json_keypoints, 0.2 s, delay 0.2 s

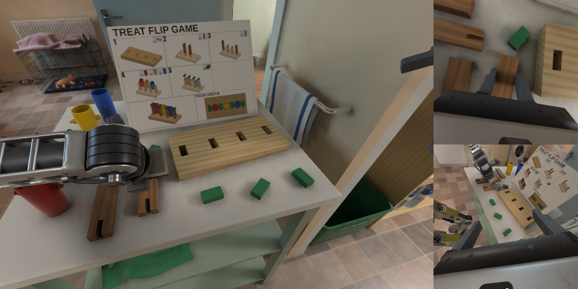R 310 -280 261, 39 76 -52, 89 -18 41, 110. L 426 132 17, 50 9 -86, 18 -98 0, 39. Base. Camera 123 -7 376, 74 -6 -67, -9 -100 0
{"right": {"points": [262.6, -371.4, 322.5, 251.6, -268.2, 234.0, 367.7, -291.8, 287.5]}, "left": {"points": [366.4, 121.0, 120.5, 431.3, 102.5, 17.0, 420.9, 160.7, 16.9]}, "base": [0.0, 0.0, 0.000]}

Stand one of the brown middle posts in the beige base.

{"right": {"points": [280.8, -371.8, 300.9, 277.3, -262.0, 227.4, 379.1, -295.4, 256.3]}, "left": {"points": [371.8, 121.2, 142.6, 435.3, 106.4, 39.0, 425.5, 153.5, 37.4]}, "base": [-0.2, 0.0, 0.000]}
